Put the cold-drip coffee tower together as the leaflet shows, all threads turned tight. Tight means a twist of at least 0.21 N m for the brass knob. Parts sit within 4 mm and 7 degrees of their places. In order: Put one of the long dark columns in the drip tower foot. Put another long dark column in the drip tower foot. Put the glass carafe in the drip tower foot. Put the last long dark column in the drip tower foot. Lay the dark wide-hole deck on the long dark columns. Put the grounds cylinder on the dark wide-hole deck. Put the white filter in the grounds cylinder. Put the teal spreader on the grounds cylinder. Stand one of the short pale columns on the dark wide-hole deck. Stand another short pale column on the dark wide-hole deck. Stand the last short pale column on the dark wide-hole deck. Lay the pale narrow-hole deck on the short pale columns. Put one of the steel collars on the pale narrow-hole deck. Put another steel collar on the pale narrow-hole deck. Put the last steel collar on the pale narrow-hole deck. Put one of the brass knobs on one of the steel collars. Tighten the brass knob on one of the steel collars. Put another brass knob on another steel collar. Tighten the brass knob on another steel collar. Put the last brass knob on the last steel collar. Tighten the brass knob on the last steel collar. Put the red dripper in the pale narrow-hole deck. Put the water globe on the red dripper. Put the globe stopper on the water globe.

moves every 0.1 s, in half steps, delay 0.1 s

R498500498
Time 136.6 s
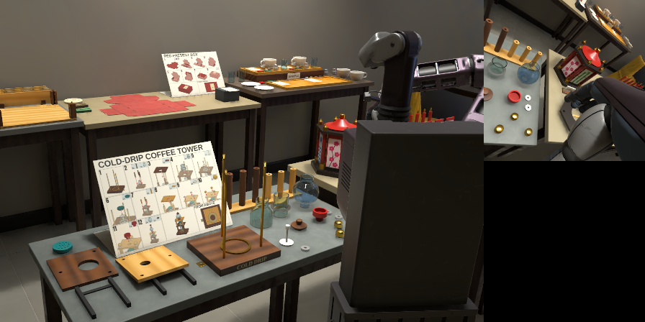C519 R604594605500600500490500599081t513490603i518589604m503590605r489590602l476588586e669539557

hold
Ri501500500r500491501l500498501
Rm501500500r500464495l502480506
Ri502500500m502500500r502447473l505455497
Rr502458456l506449473
Rl503469461
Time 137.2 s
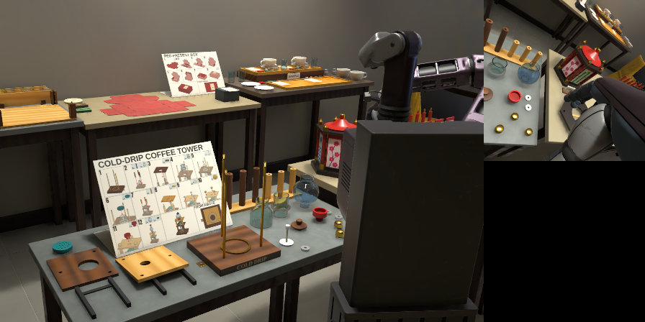C519 R604594605500600500490500599081t513490603i519589604m505590605r490542586l479553589e669539557

Rl501490471
Rl500500487
Rr500500496l501500495
B502500504
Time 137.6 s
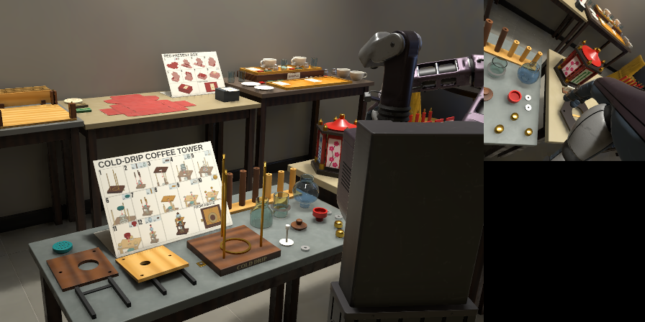C519 R604594605500600500490500600081t513489603i520589604m505590605r491534559l482532552e669539557

Rr500500498 B507502515
Rr500500499 B513504531
B520506546
B525508558
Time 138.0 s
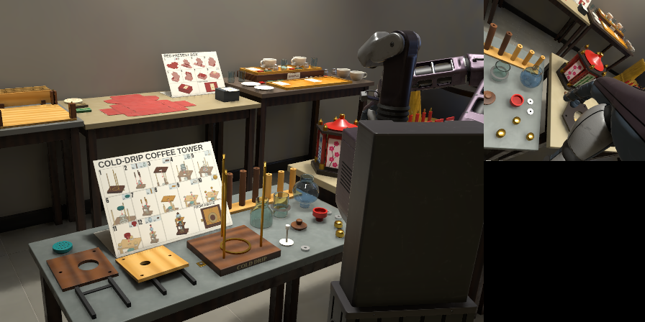C519 R599594607499600500486500599081t513489603i520589604m505590605r491534556l482533550e665539563

B529510569
B531511574
B533511578
B532510575
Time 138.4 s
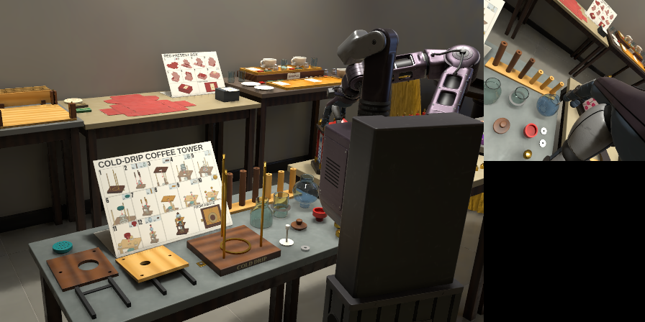C519 R567594620500600500466500594081t513489603i520589604m505590605r491534556l482533550e639539594

B530510572
B526509563
B522507552
B517505538
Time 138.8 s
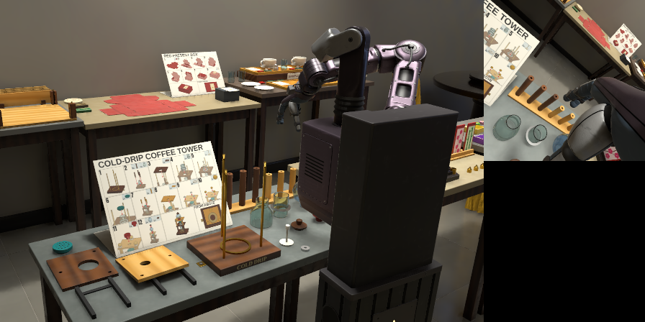C519 R540594625500600500450500586081t513489603i520589604m505590605r491534556l482533550e620539609

B510503523
hold
hold
hold
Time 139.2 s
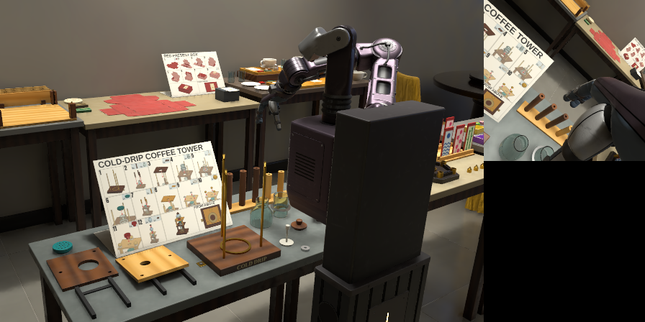C519 R528594626500600500443500582081t513489603i520589604m505590605r491534556l482533550e609539616

hold
hold
hold
hold
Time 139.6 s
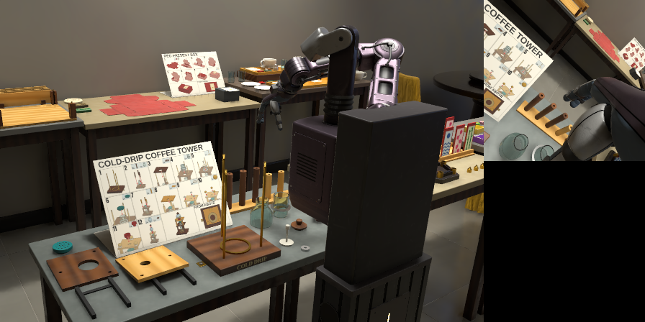C519 R529594626500600500443500582081t513489603i520589604m505590605r491534556l482532550e609539616

hold
hold
R495502495496502503500
R489504486487504506500
R482508477475510511500e494502503
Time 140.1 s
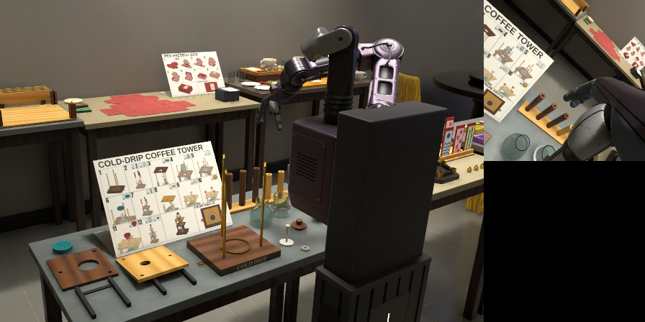C519 R528594624498600496444502583081t513489603i520589604m505590605r491534556l482532550e609540616

R474510468464514515500e492502503
R466510457455520520500e491504506
R456506449441528525500e487508508
R447498444430536527500e486508511
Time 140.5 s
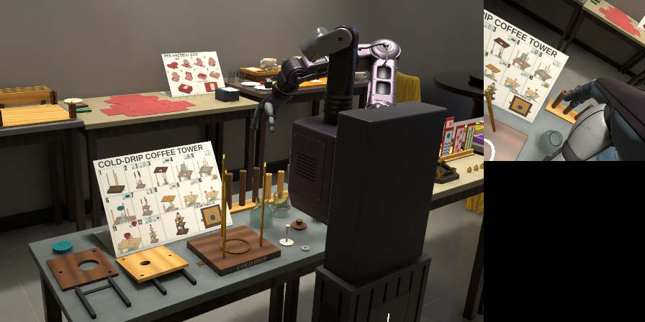C519 R521596616482593467455522586081t513489603i520589604m505590605r491534556l482532550e606540617

R437488444420542531500e484510511
R428474448410552532500e482514513
R422460459400560532500e480516514
R416446476392568530500e478518514
